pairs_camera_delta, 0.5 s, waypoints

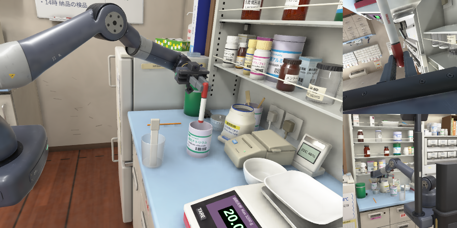R 105 -86 721, 35 53 -78, 93 -7 36, 18. Camera 425, 6 -92 -38

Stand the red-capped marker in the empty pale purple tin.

position x=-3 y=+54 z=+22 rotation rx=+0.4 ry=-0.2 rz=-0.7 grip=-18
